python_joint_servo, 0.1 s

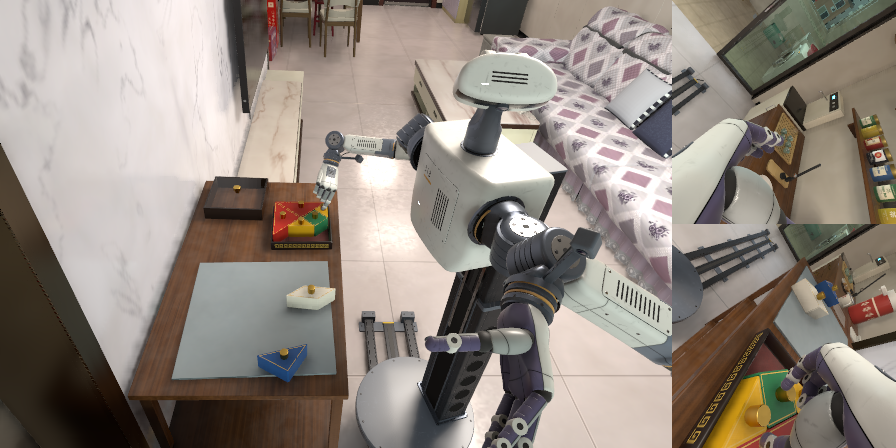R joints -44 39 49 96 98 -86 -117, 241 -530 101, 32 -3 -95, 21 98 4, 32, tips 15 15 124, 15 78 125, 7 44 72, -10 39 64, -22 40 58. L joints 83 110 -45 136 -128 84 -13, 400 528 636, 99 11 -7, 13 -92 36, 96, tips 15 12 123, 21 -106 124, 4 -106 125, -13 -107 122, -28 -104 102. Torso joints 807. Base. Camera 611 708 1048, -25 -73 -63, -96 29 5
right.servo_j([-0.759, 0.688, 0.848, 1.677, 1.711, -1.493, -2.050])
right.gripper.move(0.032)
right.move_thumb(0.015, 0.015, 0.124)
right.move_index(0.015, 0.078, 0.125)
right.move_middle(0.007, 0.044, 0.072)
right.move_ring(-0.010, 0.039, 0.064)
right.move_little(-0.022, 0.040, 0.058)
left.servo_j([1.449, 1.912, -0.780, 2.366, -2.241, 1.471, -0.219])
left.gripper.move(0.096)
left.move_thumb(0.015, 0.012, 0.123)
left.move_index(0.021, -0.106, 0.124)
left.move_middle(0.004, -0.106, 0.125)
left.move_ring(-0.013, -0.107, 0.122)
left.move_little(-0.028, -0.104, 0.102)
torso.move(0.807)
base.move(0.000, 0.000, 0.000)

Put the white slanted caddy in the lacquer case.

right.servo_j([-0.771, 0.682, 0.851, 1.797, 1.706, -1.491, -1.960])
right.gripper.move(0.031)
right.move_index(0.015, 0.079, 0.125)
right.move_middle(0.006, 0.044, 0.074)
right.move_little(-0.021, 0.040, 0.058)
left.servo_j([1.448, 1.911, -0.780, 2.365, -2.241, 1.470, -0.219])
